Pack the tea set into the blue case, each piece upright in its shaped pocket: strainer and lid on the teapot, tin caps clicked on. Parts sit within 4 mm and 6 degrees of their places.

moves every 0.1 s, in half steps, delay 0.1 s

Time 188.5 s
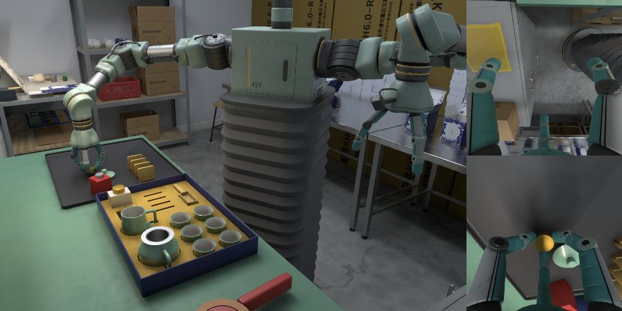C522 R372631542500600500597500476028t500477646i520511646m482510646e400541599 L584569424500600500412500547142t500582647i571459647m429459647e646520456

R549408428
R564422405e482492444
R573434390
R574446386
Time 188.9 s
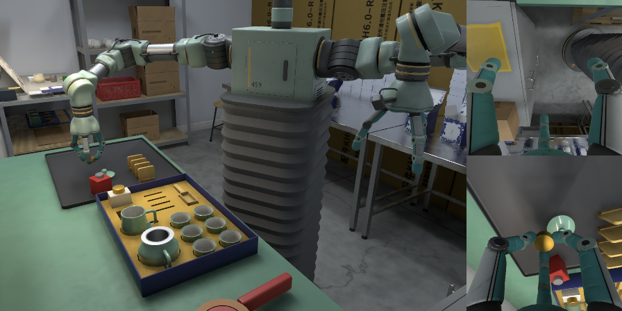C522 R378617531500600500597500476028t500477646i520511646m482510646e399539597 L584568425500600500412500547142t500582647i571459647m429459647e646520456

R574456386
R567470400
R554484421
R537496451
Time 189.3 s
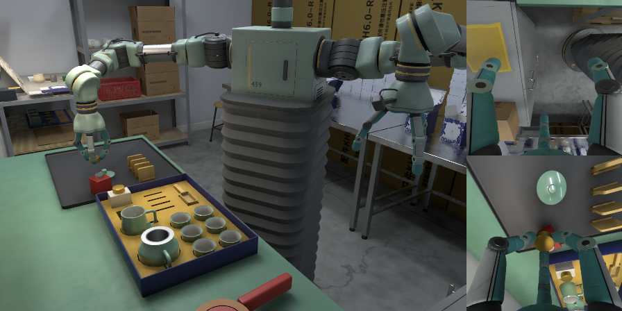C522 R390610513500600500597500476028t500477646i520511646m482510646e396539583 L584569424500600500412500547142t500582647i571459647m429459647e646520456

R519500476
hold
hold
hold
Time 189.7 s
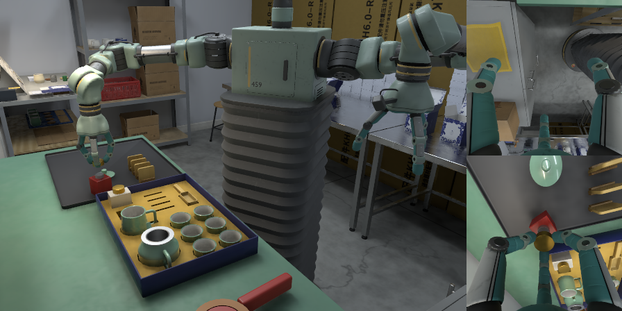C522 R394609506500600500597500476028t500477646i520511646m482510646e395540577 L584569424500600500412500547142t500582647i571459647m429459647e646520456

hold
R501504502
R501510502
R501510502
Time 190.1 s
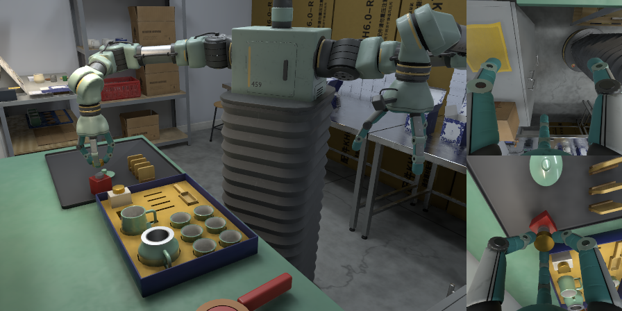C522 R394609506500600500597500476028t500477646i520511646m482510646e395540576 L584569424500600500412500547142t500582647i571459647m429459647e646520456

R501506502
hold
hold
hold
hold
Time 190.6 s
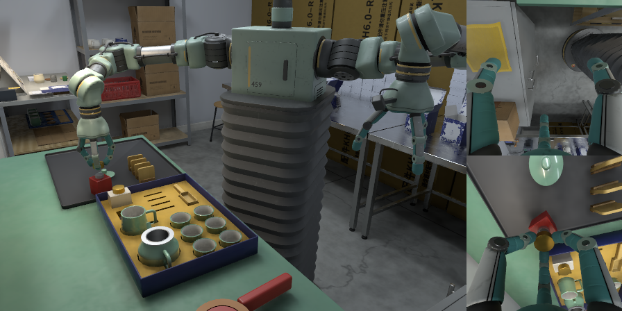C522 R394611506500600500597500476028t500477646i520511646m482510646e395541576 L584569424500600500412500547142t500582647i571459647m429459647e646520456

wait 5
R500510500i490493495m510495496
R500522500
R500532500
R501532502t500505499i493495497m506496498
R501528502
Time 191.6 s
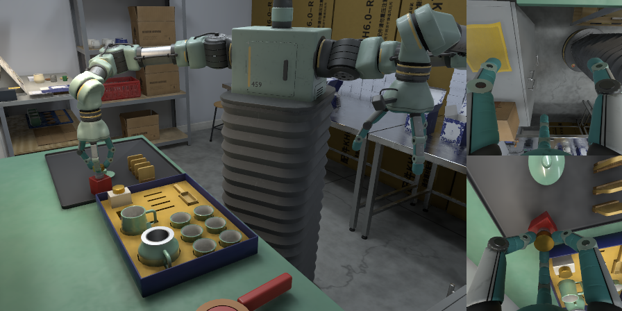C522 R394614506500600500597500476028t500477646i520511646m482510646e395542576 L584569424500600500412500547142t500582647i571459647m429459647e646520456

R501526502m506496497
Rt500506498i493496497
R501508502
hold
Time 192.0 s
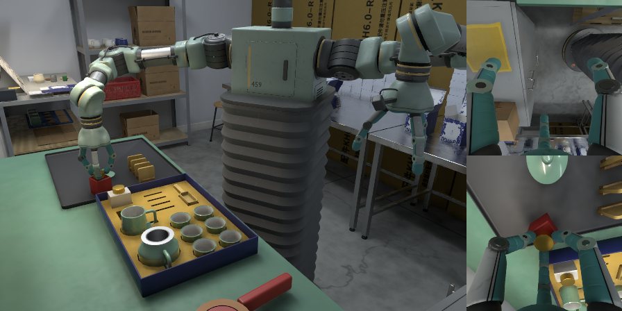C522 R394619506500600500597500476029t500476647i520510646m482510646e395544575 L584569424500600500412500547142t500582647i571459647m429459647e646520456

hold
Rt500504498i495497497m505498498
Rt500501499i498499499m502499499
Rt500499500i501500500m499500500
Rt500498500i502501500m498501500
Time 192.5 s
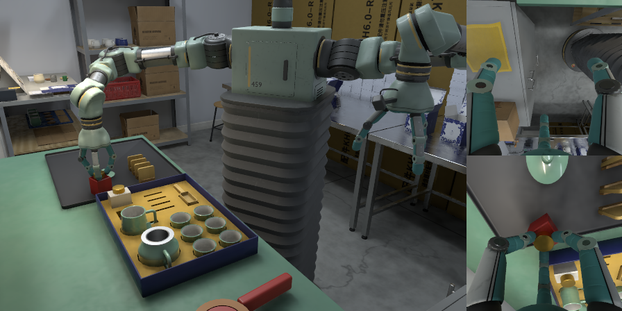C522 R394619506500600500597500476031t500475646i521511646m481511646e395544575 L584569424500600500412500547142t500582647i571459647m429459647e646520456

Rt500497500i503502500m497502500
Rt500496500i503502500m497502500
Rt500497500m496503500
Ri502502500
R501496502m497502500
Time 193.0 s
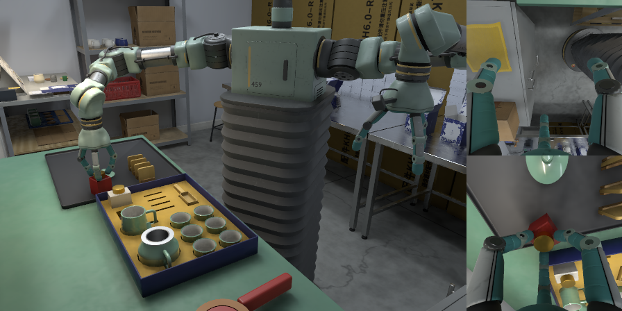C522 R394619506500600500597500476039t500471646i524513646m477513646e395544575 L584569424500600500412500547142t500582647i571459647m429459647e646520456

R500486503
R501478504
R501472504
R503474503
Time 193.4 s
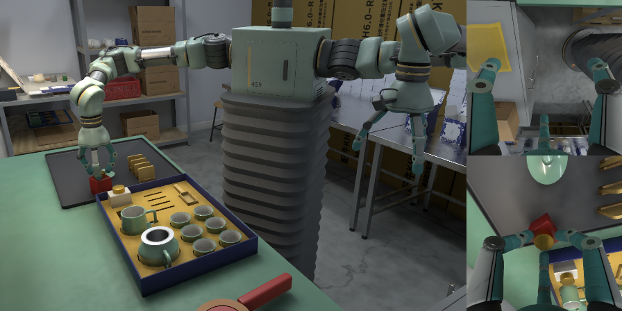C522 R394618506500600500597500476041t500471646i525514646m475514646e395544575 L584569424500600500412500547142t500582647i571459647m429459647e646520456

R503480503
hold
hold
hold
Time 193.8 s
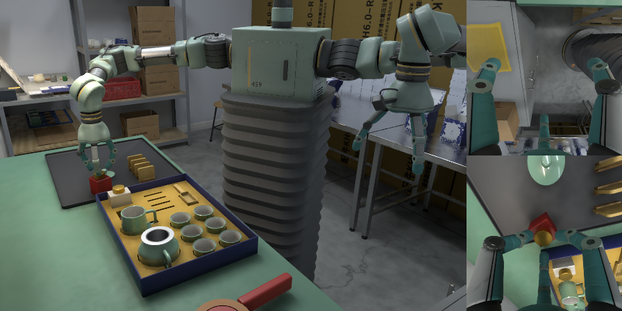C522 R394615506500600500597500476041t500471646i525514646m475514646e395543576 L584569424500600500412500547142t500582647i571459647m429459647e646520456

hold
Rt500508500i494497500m507496500
Rt500511500i491495500m510494500
Rt500511500i491495500m510494500
Rt500511500i490494500m510494500
Rt500502499i497498499m504498498
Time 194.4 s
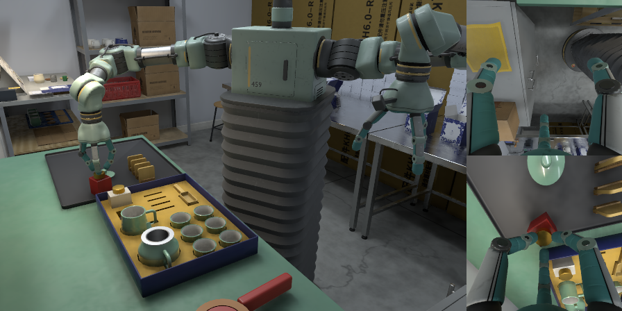C522 R394615506500600500597500476024t500481646i518510646m483510647e395543576 L584569424500600500412500547142t500582647i571459647m429459647e646520456

Rt500511495i487492493m514492492
Rt500502500i497498500m503499500
Rt500508497i490494495m510494495
Rt500513493i484491489m516491489
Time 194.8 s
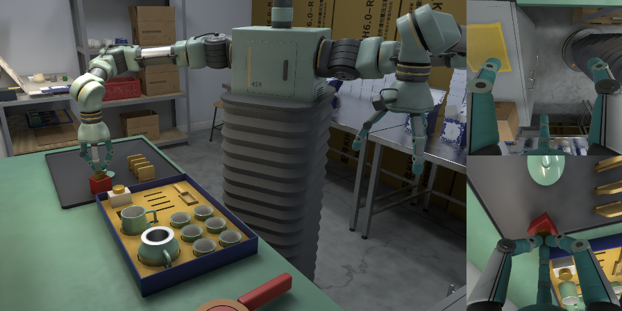C522 R394615506500600500597500476002t500490644i508504643m493504643e395543576 L584569424500600500412500547142t500582647i571459647m429459647e646520456

Rt500499501i501501501m499500501
Rt500500501i499500500m501500500
Rt500496503i504503504m495503504
Rt500501500i499500500m501500500
Rt500498502i503502503m497502503
R501500502
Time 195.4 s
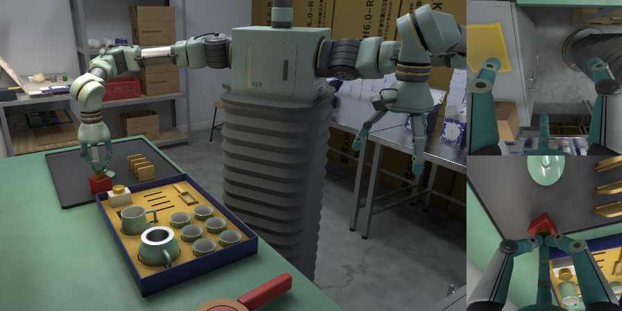C522 R394615506500600500597500476003t500490645i508505645m492504645e395543576 L584569424500600500412500547142t500582647i571459647m429459647e646520456

R500506503t500498501
R500512503
R501514502e499500493
R501516502
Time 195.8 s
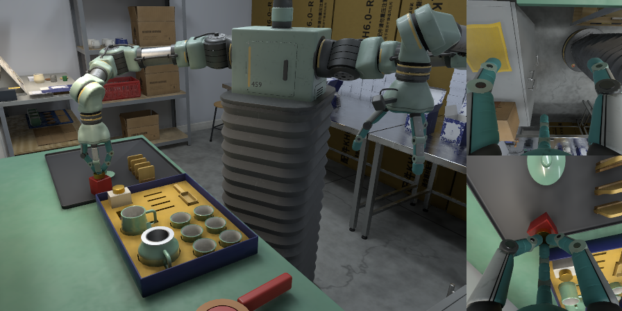C522 R394616506500600500597500476007t500488647i511506647m491506647e395543576 L584569424500600500412500547142t500582647i571459647m429459647e646520456

R500522503m499501500
R500524503i500501500m498501500
hold
hold
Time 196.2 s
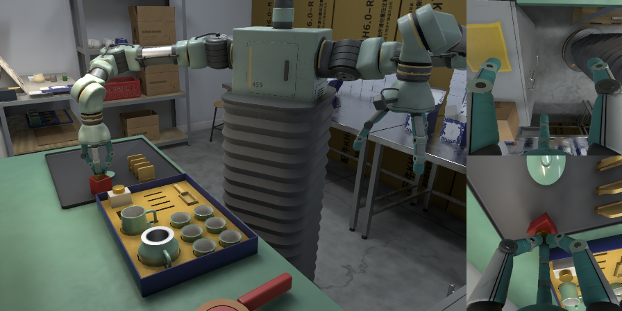C522 R394616506500600499597500476007t500488646i511506646m490506646e395542575 L584569424500600500412500547142t500582647i571459647m429459647e646520456

Ri499501501m498501501
Rt500501500i498499499m502499499
Rt500505498i493497497m506496497
R500516503t500508496i489494494m510494494
R501504502t500508496i489493494m511493494
R506494501t500507497i491495495
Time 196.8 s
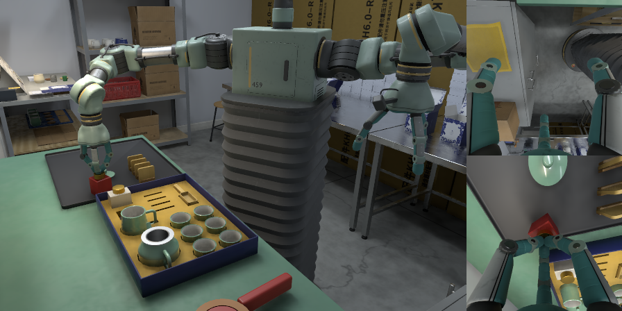C522 R394617506499600500597501476000t500492644i507504644m494503644e395543575 L584569424500600500412500547142t500582647i571459647m429459647e646520456

R507486502
R507482502t500506498i492496496m508496495
R503484503t500496503i504503503m495503503
hold
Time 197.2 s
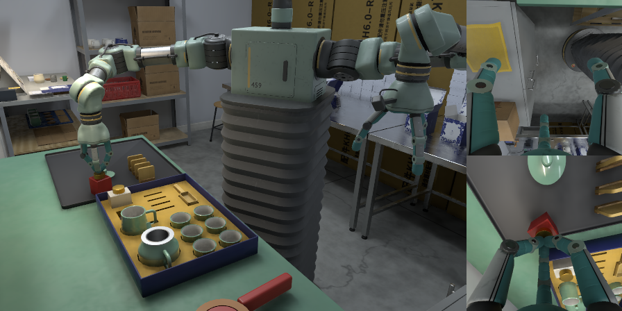C522 R394615506500600500597500476000t500492644i506503644m494503644e395542575 L584569424500600500412500547142t500582647i571459647m429459647e646520456

Rm496503502
hold
hold
hold
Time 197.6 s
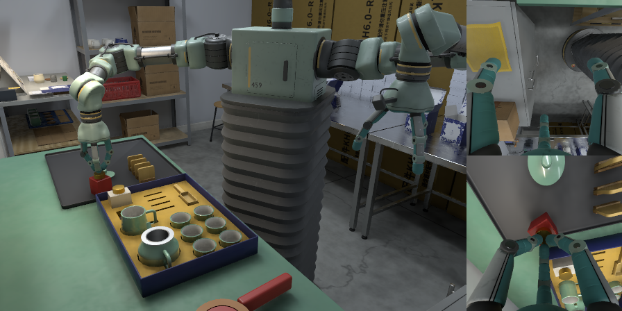C522 R394615506500600500597500476007t500488647i510506647m490506646e395542576 L584568424500600500412500547142t500582647i571459647m429459647e646520456

hold
R501498502500498500500t500495500i504502500m496502500
Rt500487500i512507500m489506500
R501500502500496500500t500484500i514508500m486508500
R501500502500496500500
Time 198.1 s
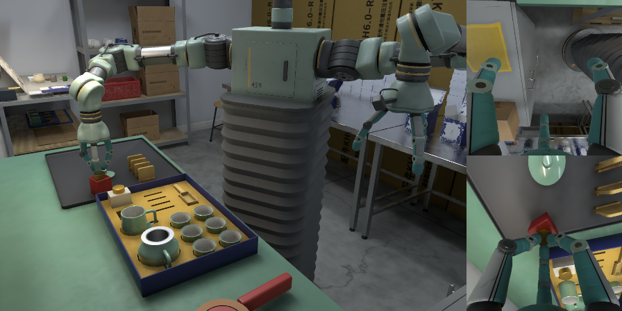C522 R394615506500600500597500477015t500483647i513508646m487508646e395542576 L584569424500600500412500547142t500582647i571459647m429459647e646520456

R501502502500494500500
hold
R500500503500494500500
R500500503
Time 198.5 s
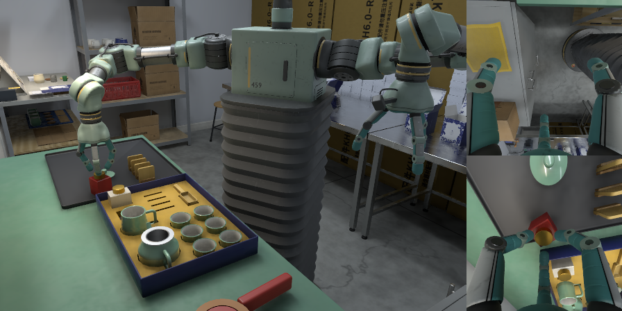C522 R394615506500600500598500479040t500472647i524514647m476514646e395542575 L584569424500600500412500547142t500582647i571459647m429459647e646520456

R501500502500496500500
R501502502500496500500
R501508502
R501516502
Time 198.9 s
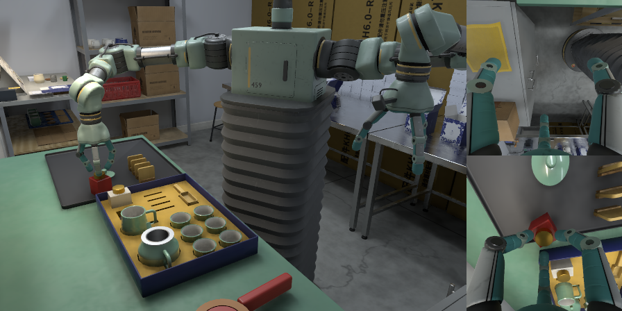C522 R394616506500600500598500482040t500471647i524514647m475514646e395542575 L584569424500600500412500547142t500582647i571459647m429459647e646520456

R501518502
R503516503
R501510502
R501504502
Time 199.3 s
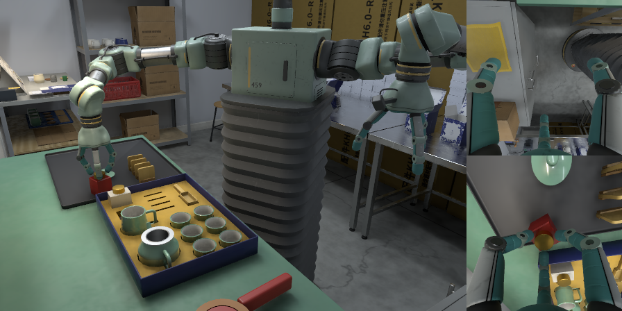C522 R394618506500600500598500483040t500471647i524514647m475514646e395543575 L584569424500600500412500547142t500582647i571459647m429459647e646520456

hold
hold
Rt500505500i496498500m503498500
Rt500506500i496497500m504498500
Rt500506500i496497500m504498500
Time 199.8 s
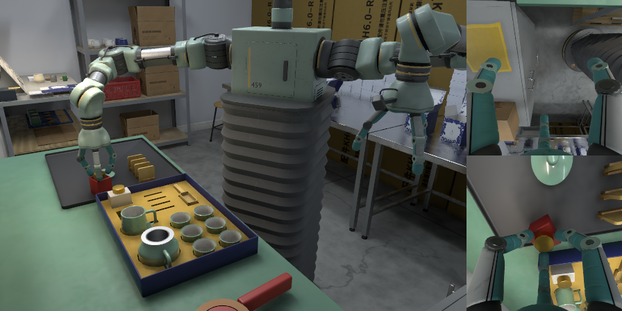C522 R394619506500600500598500483039t500472647i524514647m476514646e395543575 L584569424500600500412500547142t500582647i571459647m429459647e646520456

Rt500506500i495497500m504498500
Rt500501499i495498500m504498500
Rt500502499i499499500m501500500
Rt500505498i495497498m505497498
Rt500509497i491495495m508495496
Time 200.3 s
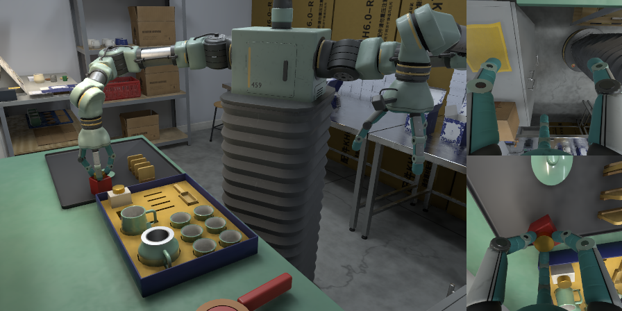C522 R394619506500600500598500483031t500477647i520512648m479512647e395543575 L584569424500600500412500547142t500582647i571459647m429459647e646520456

R501496502t500511496i488493494m511493495
R501488502
R501478502m511494495
R501466502
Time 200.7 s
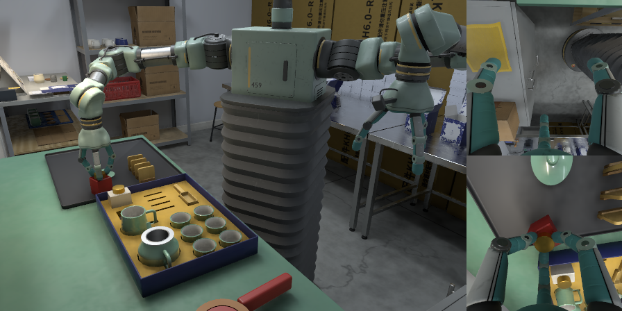C522 R394619506500600500598500483028t500479647i519511647m480511646e395543575 L584569424500600500412500547142t500582647i571459647m429459647e646520456

R500460503
R500468503
hold
hold
